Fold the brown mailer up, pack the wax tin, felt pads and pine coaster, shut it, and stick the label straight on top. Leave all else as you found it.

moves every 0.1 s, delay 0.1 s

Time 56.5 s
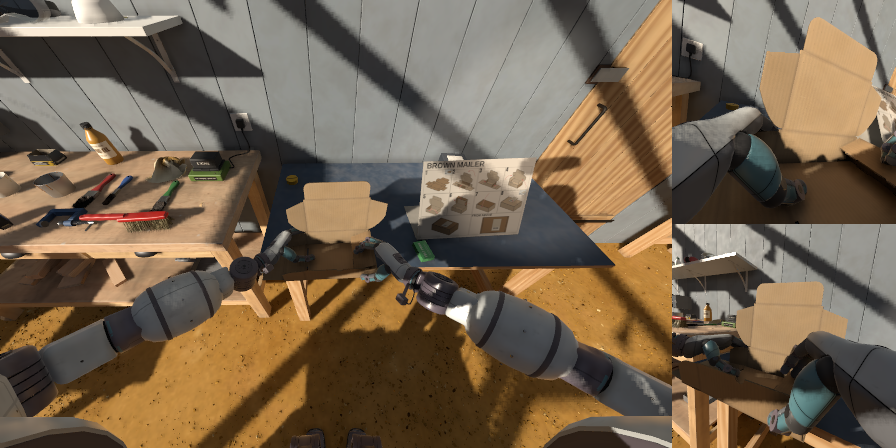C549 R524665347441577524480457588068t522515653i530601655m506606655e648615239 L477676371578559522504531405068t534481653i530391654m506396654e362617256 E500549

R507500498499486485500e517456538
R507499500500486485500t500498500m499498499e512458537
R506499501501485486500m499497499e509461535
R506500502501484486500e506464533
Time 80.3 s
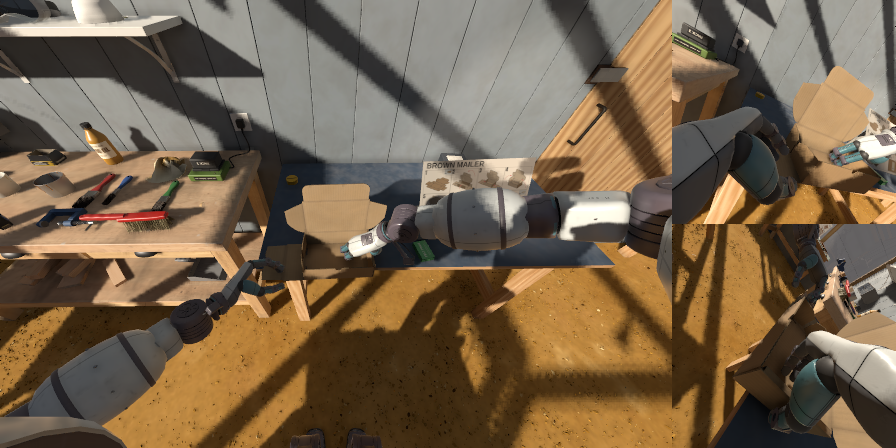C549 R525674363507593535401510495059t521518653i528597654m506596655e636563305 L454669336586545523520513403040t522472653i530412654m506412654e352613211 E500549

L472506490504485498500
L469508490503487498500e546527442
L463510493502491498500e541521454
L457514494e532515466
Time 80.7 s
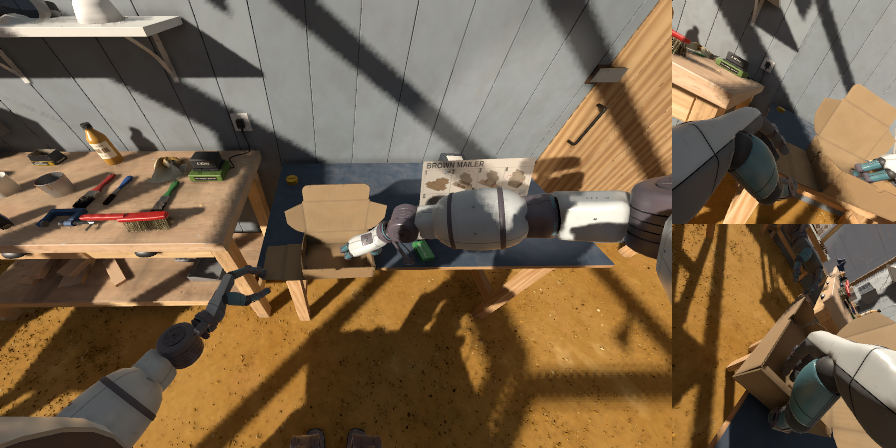C549 R525674363508593535401510495059t521518653i528598654m506596655e635564306 L441670332581541542538517409040t521472653i530412654m506412654e367623186 E500549

L468511496e519508481
R504515501 L487505500e508503493
Le502501499
L501502502e500500500
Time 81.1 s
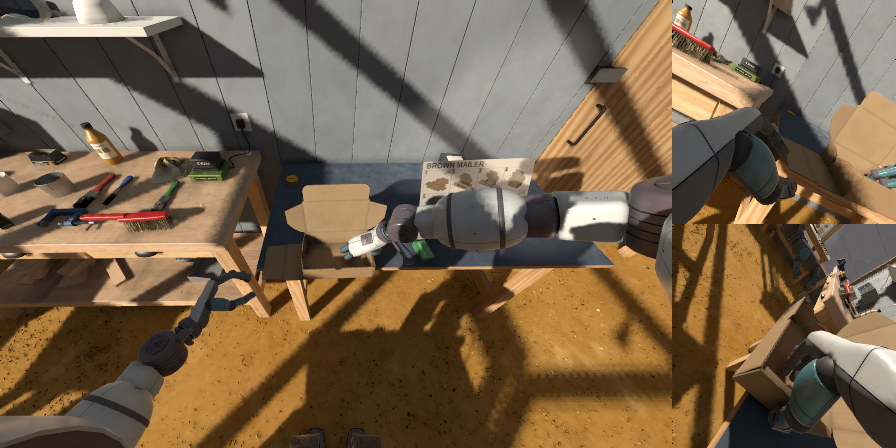C549 R525674363508593535401510495059t521517653i528597654m506596655e635564306 L430673331580540544541517410040t521472653i530412654m506412654e376627177 E500549

Le499500500
hold
hold
L501513507e509510505
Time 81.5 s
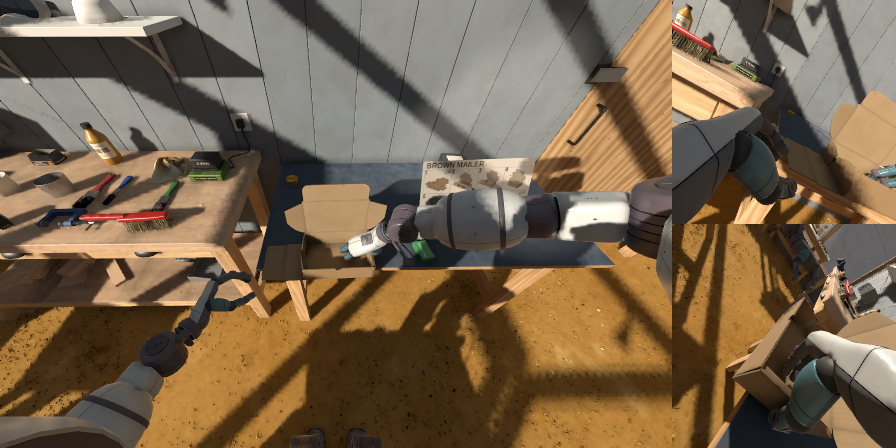C549 R525674363507593535401510495059t521517653i528597654m506596655e635564305 L430674330580540544541517410040t521472653i530412654m506412654e375627177 E500549

R505514501 L502526512e519520510
L505530514e522522512
L509525513e518518512
L515519511e513514510
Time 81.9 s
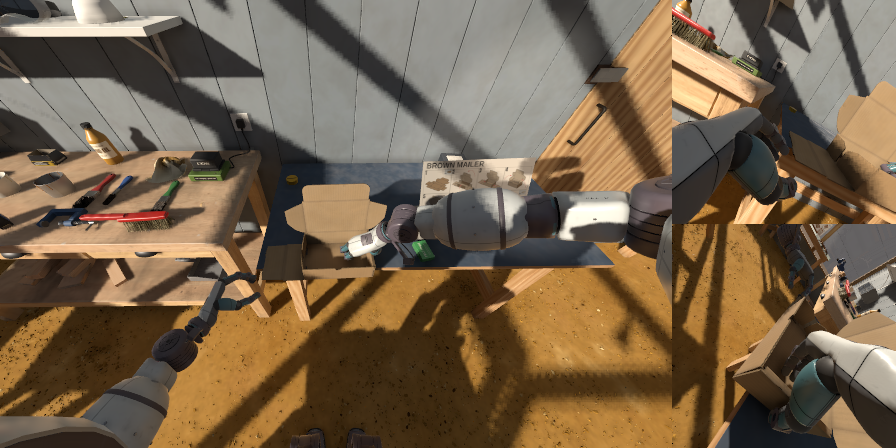C549 R525674363508593535401510495059t521517653i528597654m506596655e635564305 L431683335581540544541517410040t521472653i530412654m506412654e382634180 E500549

L520513508e509510509
L525507507e506506507
L527500506e501503507
L519489504e487494506
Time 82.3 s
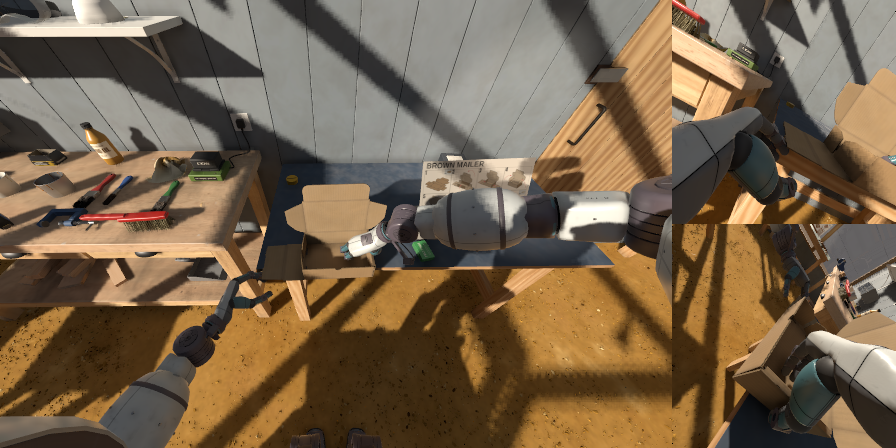C549 R525674363508593535401510495059t521517653i528597654m506596655e635564306 L441687338580540544541517410040t521472653i530412654m506412654e387639185 E500549

R505515501 L508477503500500501500e470483508
L503470505501503503500
L504472505501507506500
L506475507501511509500
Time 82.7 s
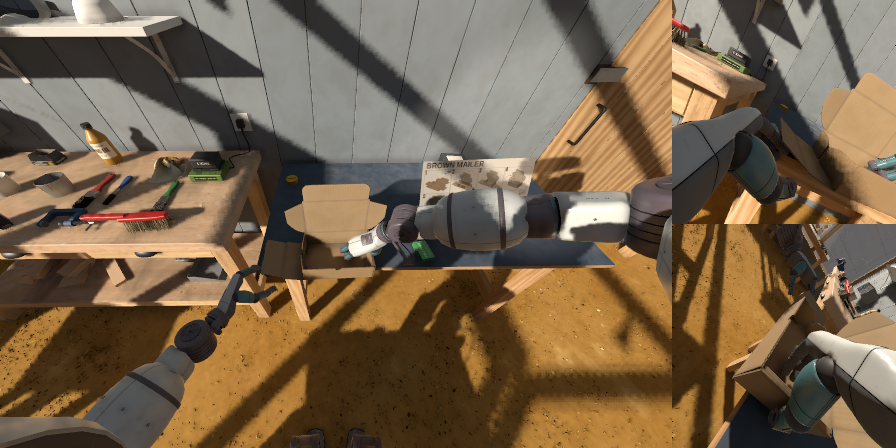C549 R525674363508593535401510495059t521517653i528597654m506596655e636564305 L445677339580542542538519409040t521472653i530412654m506412654e376633189 E500549

L507478508501514512500
L507481509502516515500i500500501
L506484509504516516500
L506486509506517517500
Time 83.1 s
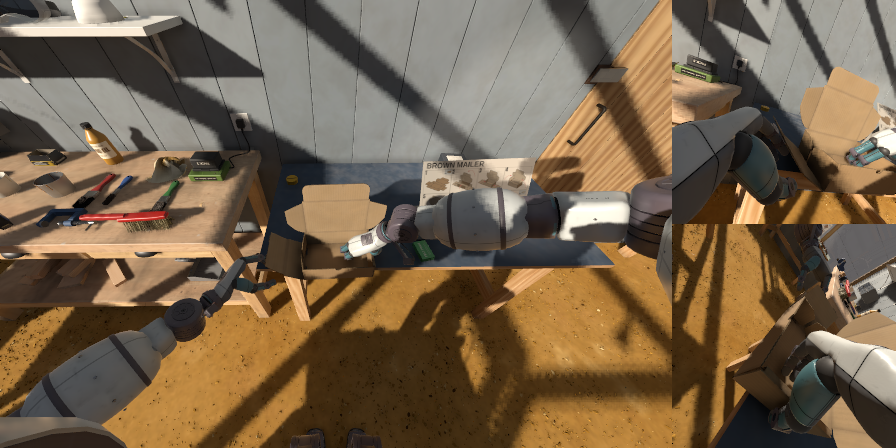C549 R525674363508593535401510495059t521517653i528597654m506596655e636564305 L448668341578556528514527405040t521472653i530412655m506412654e353613208 E500549

L507487509508518518500
L507488509510518519500
L508490509512517518500
L508491509513516518500i500499499
